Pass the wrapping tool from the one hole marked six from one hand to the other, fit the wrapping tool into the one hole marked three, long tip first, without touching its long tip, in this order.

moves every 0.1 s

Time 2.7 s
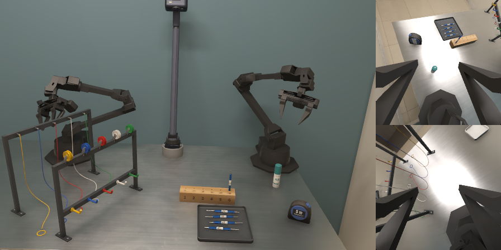C519 R370616556506575434419542541066 L605596539461575447414491551066

R499497499499500500467 L500496499499500500474
R499493497498499501500 L499497498499501500500
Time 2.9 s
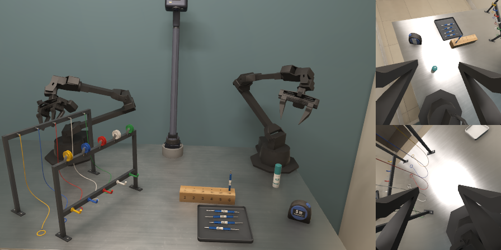C519 R371615556506575434419542540059 L605596539461575447414491551061

R499489495497499501500 L498498497
R500478489493496502500 L496499496499504500500
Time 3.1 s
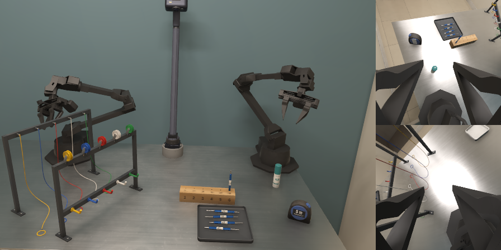C519 R370615555506574433419542540041 L604596538461575447415491551043

R503464483489493502500 L494501494499506500500
R506449475484490503500 L492503492499509501500
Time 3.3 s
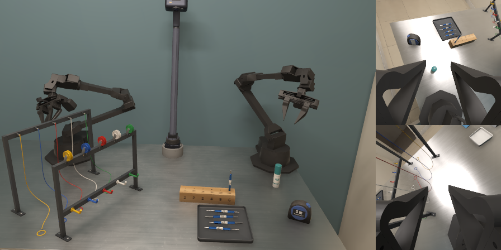C519 R371610553508571430417544535033 L604597538459575449416491554040

R510437468480487503500 L489505489498512501500
R516430464476484503500 L485507487499514502500
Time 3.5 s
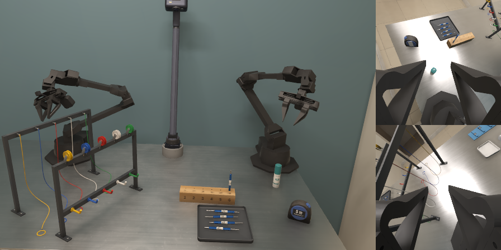C519 R372602548512563424414546524033 L602598536456575451420491559040

R522428462474482503500 L482509486499517502500
R527429464473481502500 L479511484499519502500
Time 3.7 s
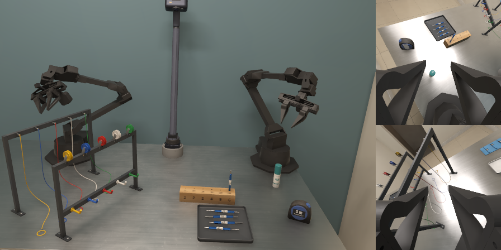C519 R376592543519553417412547510033 L600600534451575455426491566040

R532431466474479501500 L478513483499520502500
R537434470474479499500 L477514481499521503500
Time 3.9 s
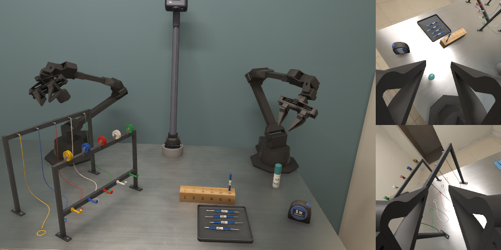C519 R381582538529542414412547493033 L597602531446574461434491574040

R542436473475479499500 L476514481499521503500
R548439476475479498500 L475514481498521503500
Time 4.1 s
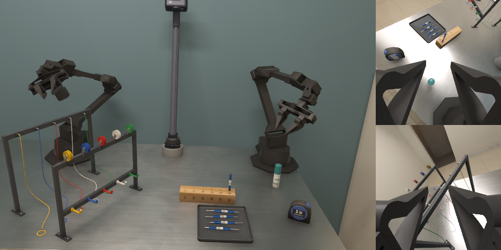C519 R388574534539531413414547478033 L593605528440573468443489581040

R553442478475478498500 L474513481498521502500
R558445479476479498500 L473512480498521502500
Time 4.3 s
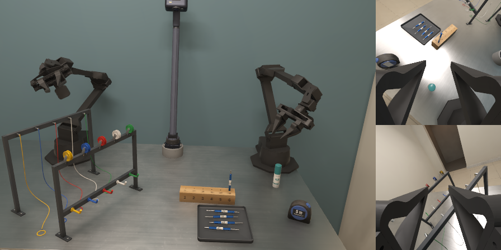C519 R396566531550519416419544461033 L589608526436573475453489587040

R562449480477480498500 L473510479497521502500
R568454482478482498500 L473510479497521502500
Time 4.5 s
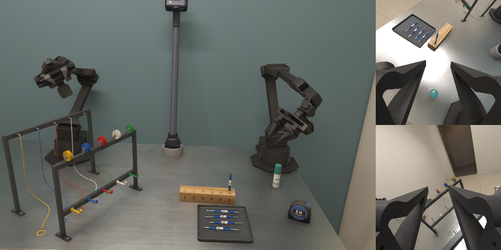C519 R406560528560510420424539448033 L585611523433572482463489592040

R573460483479483499500 L474511479497520503500
R577470485482486500500 L474511479497520503500
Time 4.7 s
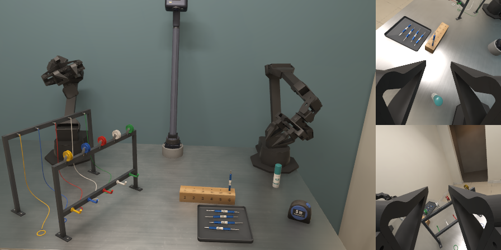C519 R417555526567501426430533437033 L582613520431571489474489596040

R581480487485489501500 L475512478496520503500
R583492489489493503500 L475512478496521503500
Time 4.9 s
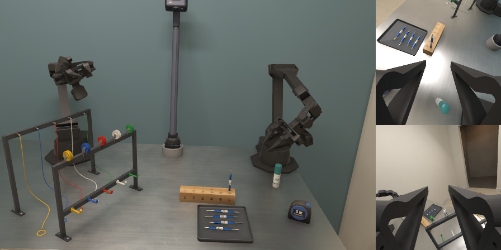C519 R430554524572497431434526430033 L578616517429570497485490598040

R585503492493496506500 L474513477496521503500
R583513494497499509500 L474513478496521504500
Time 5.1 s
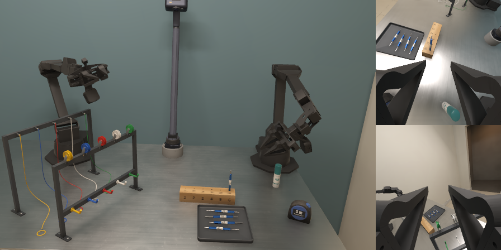C519 R443556523574497432434522428033 L575619514428570504496491600040

R582521496499501512500 L473513479496521504500
R581527496501502514500 L473513480496521504500
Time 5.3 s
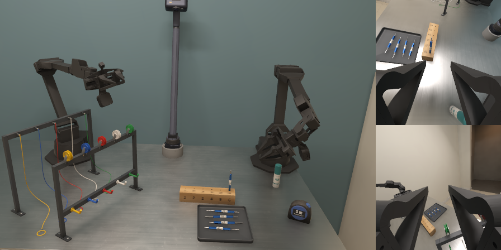C519 R456561522573503432432515428033 L571622511428568511508492599040

R581528498504503515500 L473514481497521505500
R580533499507503515500 L474514482497521505500
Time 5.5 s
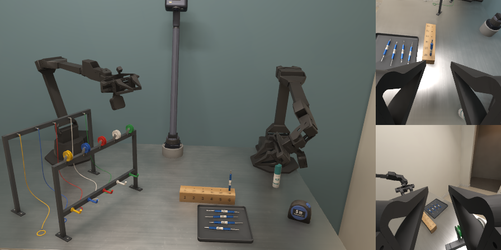C519 R468567522571511430429508430033 L567625508428567519519493598040

R579536500509503516500 L474514483497520505500
R576539499510503515500 L475514485497520506500
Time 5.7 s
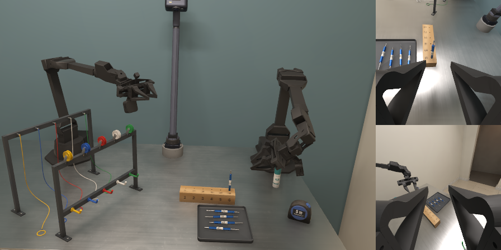C519 R480574522568521430428504431033 L564629506429565526530495595040

R571543497511503515500 L476514487497520506500
R568548497511503515500 L479514490498519506500
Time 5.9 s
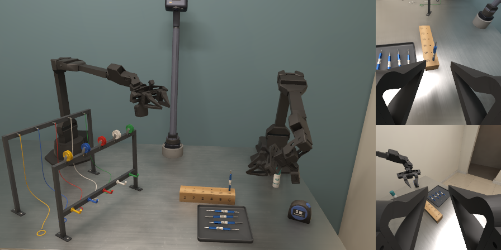C519 R491583522564532430426500433033 L561632504430564533540496592040

R564553497512502514500 L481512491498516506500
R560556496513501513500 L484510493498514505500
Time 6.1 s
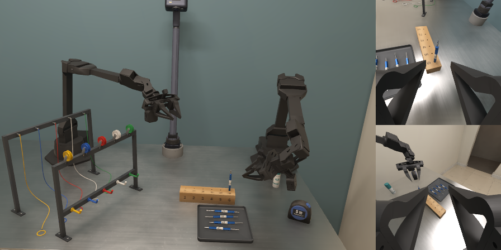C519 R501593521559542432425497433033 L558635503432562539548497588040

R554557494514500511500 L486508495498511504500
R546553492514500508500 L489505497499509504500
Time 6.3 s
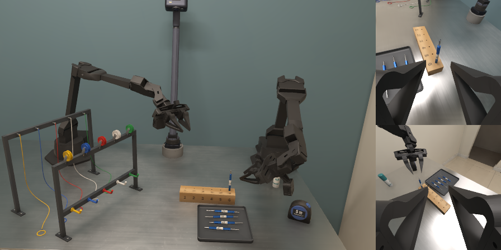C519 R509604521555552435426496433033 L556637503433561543553498585040

R537547492512500506500 L492502498499507503500
R528535493509500503500
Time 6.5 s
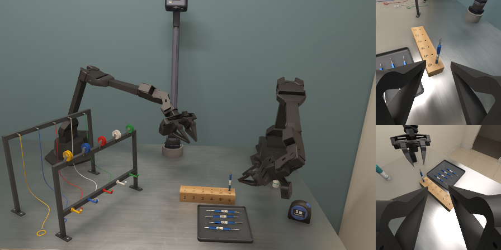C519 R514614520553560439426497433033 L556638503434559546556498583040

R518521493506500501500 L496496497
R511506493504500499500
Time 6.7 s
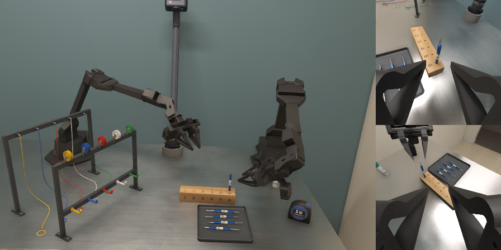C519 R517619520552563441426498433033 L555638503434559546556498583040

hold
hold
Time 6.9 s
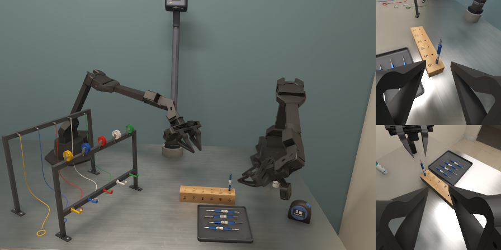C519 R518621520551564443426499433033 L555638503434559546556498583040

hold
hold
L495500502
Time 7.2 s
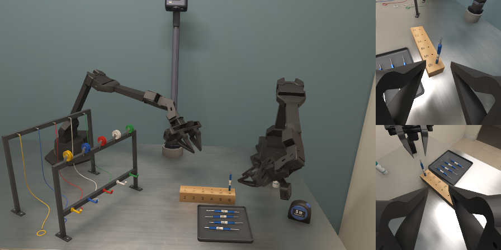C519 R518621520551565443426500433033 L555638503434559546556498583040

L493506507497502501500
L488515512496504502500
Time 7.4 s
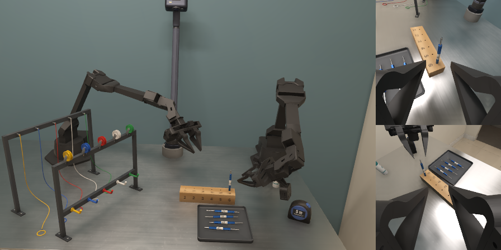C519 R518621520551565443426500433033 L555639503434560546557499582040

L483521516495505502500
L481523515494504502500
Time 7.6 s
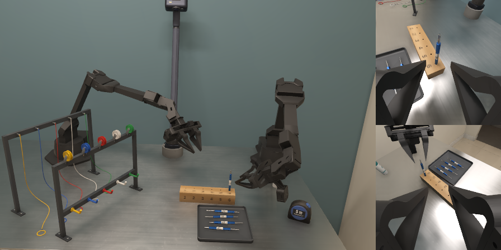C519 R518621520551565443426500433033 L553643505435560546559501581040

L481521515495503502500
L484517512
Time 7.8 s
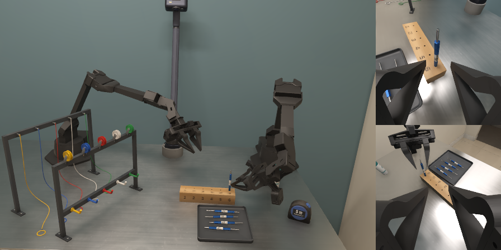C519 R518621520551565443426500433033 L550647508436561546560504580040

L486512510498501501500
L488508507
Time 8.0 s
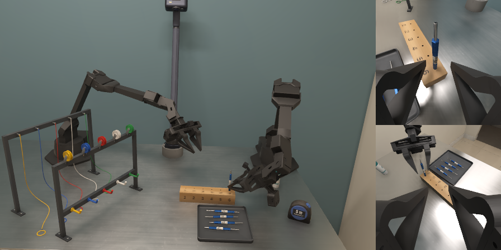C519 R518621520551565443426500433033 L548650509436561546561505579040

L490504505
L493501504
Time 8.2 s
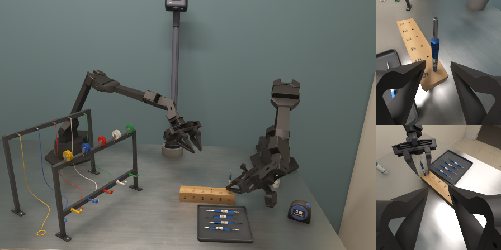C519 R518621520551565443426500433033 L547651510436562546561505579040

hold
hold
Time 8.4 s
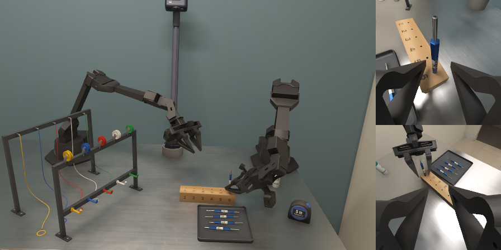C519 R518621520551565443426500433033 L546651510436562546561505579040

hold
hold
L496495496498500501460
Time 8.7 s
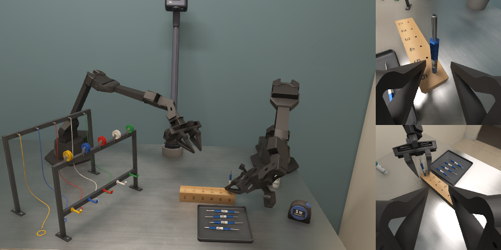C519 R518621520551565443426500433033 L546652511436562546561505579040

L494493493497500502500
L493493492
